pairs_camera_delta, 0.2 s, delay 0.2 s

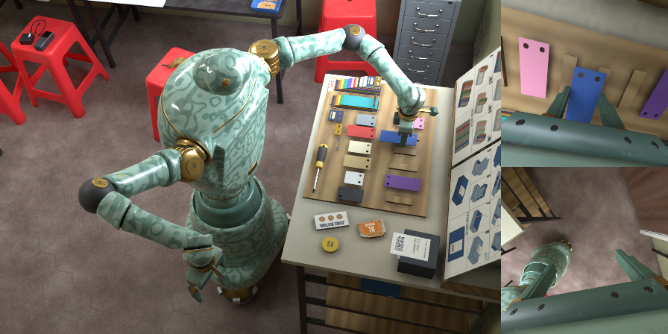R -113 320 1595, 9 57 82, -51 73 -45, 110. L 549 -108 2026, 10 57 81, -25 81 -53, 51. Base. Camera 1701, -9 -57 -82

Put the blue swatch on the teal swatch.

R: position x=+0 y=+0 z=+0 rotation rx=-0.1 ry=+0.0 rz=+0.0 | L: position x=-51 y=-80 z=+43 rotation rx=+0.1 ry=-0.5 rz=+0.3 grip=-9 | base forward=+0 left=+0 turn_left=+0.0
